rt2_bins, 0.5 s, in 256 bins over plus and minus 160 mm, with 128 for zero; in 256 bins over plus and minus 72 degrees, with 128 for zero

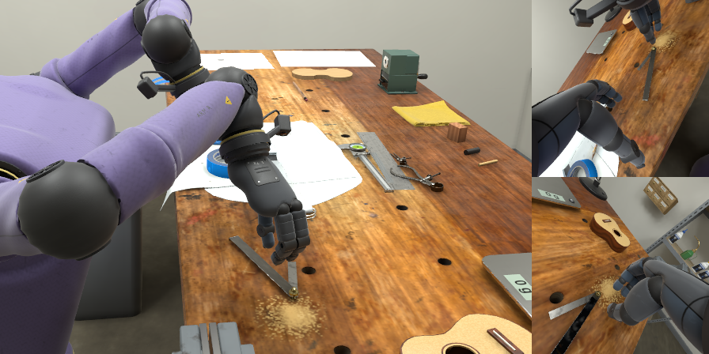R 517 -361 975, 0 1 -100, 36 -93 -1, 23, tips 17 22 105, 26 60 106, 7 60 106. L 452 -149 999, -13 7 -99, -91 38 15, 83, tips 17 11 104, 26 -92 107, 7 -92 107. Camera 375 -1072 1392, 16 90 -40, 99 -16 3

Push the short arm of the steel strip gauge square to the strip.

0 146 123 109 128 128 103 181 127 116 130 128 134 130 128 131 129 124 92 103 129 131 120 0 128 128 128 128 128 128 128 128 128
